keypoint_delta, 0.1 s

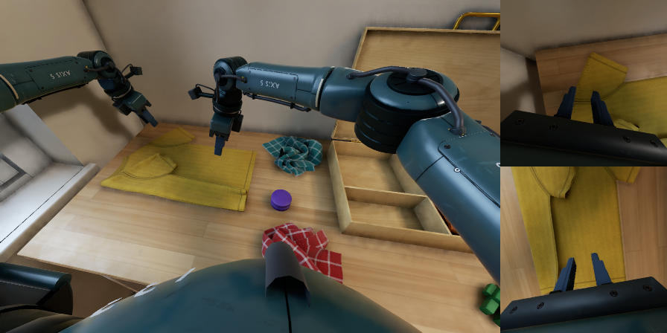R -88 348 417, -24 97 3, 12 0 99, 30. L -348 354 563, 16 94 29, 85 2 -52, 29. Base. Head 8 46. Camera 1174, 0 72 70, 100 0 0

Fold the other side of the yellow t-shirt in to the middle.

R512506509500499501501499500 L514507500502494521498493514 B500500500 E501500
